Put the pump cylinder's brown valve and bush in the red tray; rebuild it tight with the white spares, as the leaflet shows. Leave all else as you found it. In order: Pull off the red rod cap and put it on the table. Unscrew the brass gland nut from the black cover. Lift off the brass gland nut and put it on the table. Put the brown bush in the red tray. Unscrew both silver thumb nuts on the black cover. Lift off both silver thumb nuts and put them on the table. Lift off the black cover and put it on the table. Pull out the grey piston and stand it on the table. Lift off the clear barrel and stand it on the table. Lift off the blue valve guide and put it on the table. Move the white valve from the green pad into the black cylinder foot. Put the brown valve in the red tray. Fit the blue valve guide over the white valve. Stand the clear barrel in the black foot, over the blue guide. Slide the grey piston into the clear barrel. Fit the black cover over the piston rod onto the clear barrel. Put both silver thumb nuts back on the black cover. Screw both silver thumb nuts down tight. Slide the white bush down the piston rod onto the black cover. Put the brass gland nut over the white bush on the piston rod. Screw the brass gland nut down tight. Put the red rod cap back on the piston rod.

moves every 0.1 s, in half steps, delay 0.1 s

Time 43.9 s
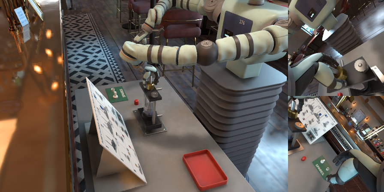C535 R496623536500600500412500453038t513514605i520565605m506565606e546568614 L510633468500600500421500438044t513489605i520432606m506432606e559581437

Lt500496500i500503500m500504500
Lt500494500i500505500m500506500
Li500505500
Lt500495500i500506500m500506500
L505498497500498500500t500496500i500506500m500506500
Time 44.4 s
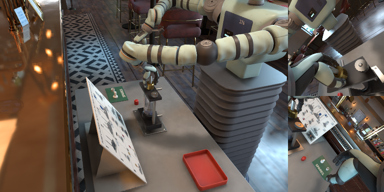C535 R496623536500600500412500453038t513514605i520565605m506565606e546568614 L510633468500600500421500438036t513485605i520436606m506437606e559581438

Lt500500499i500506500m500506500
L503496498498498501500t500499499i500501499m500502499
Lt501491498i500504499m499505498
L503498498500496500500t501482496i499508498m499509496
L503498498500488500500t502477494i499511497m499512495
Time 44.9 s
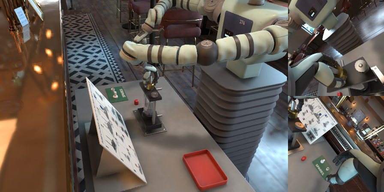C535 R496623536500600500412500453038t513514605i520565605m506565606e546568614 L510633468500600499422500437031t513484604i520440605m506440606e559581437

L503496498500454500500e517526439
L503496498501416502500m500512496
L505496497501398502500
L505496497503396501500
L503496498503396501500
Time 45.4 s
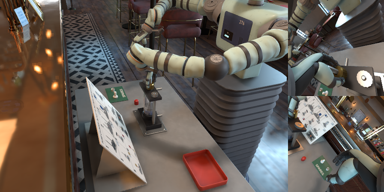C535 R496623536500600500412500453038t513514605i520565605m506565606e546568614 L510633468500600498467498406028t512482604i521441605m505441605e565588418

L503496498503396501500
L505498497503396501500
L505498497501396502500
L505496497501396502500
L505496497503396501500
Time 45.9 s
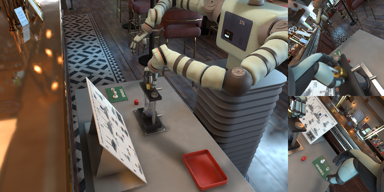C535 R496623536500600500412500453038t513514605i520565605m506565606e546568615 L510633468501600499561499420028t512481604i521441605m505440605e576588400

L504498500503396501500t504480494i497512497
L504498500500396500500
L504496500500396500500
L504496500498394501500
L504498500498394501500
